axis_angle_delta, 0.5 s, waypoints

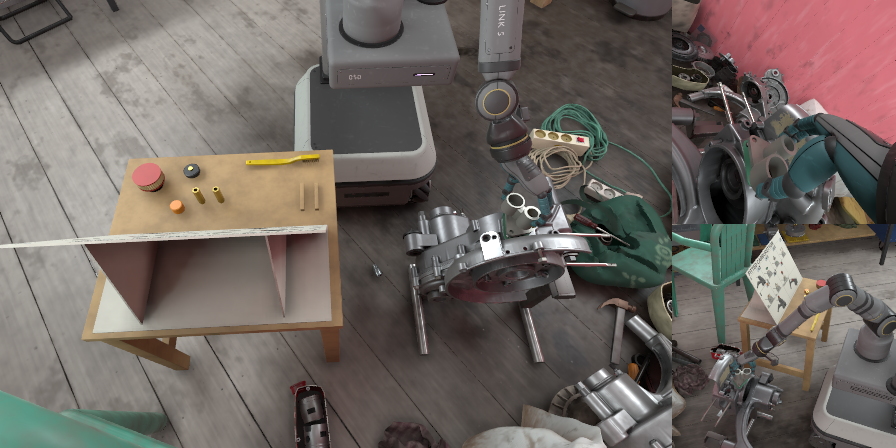R 520 249 478, 15 8 -99, 84 52 17, 60, tips 12 3 105, 21 75 105, 5 77 105. Base. Camera 881 -108 1099, -48 1 -88, 4 100 -1

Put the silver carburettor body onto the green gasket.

position: 0.0 0.0 -1.0; rotation: 0.23 0.75 0.62 1.0; gripper: 4.5; thumb: 0.5 4.8 -1.4; index: -0.5 -2.7 -0.4; middle: 0.2 -2.4 -0.4
base: 0.0 0.0 0.0
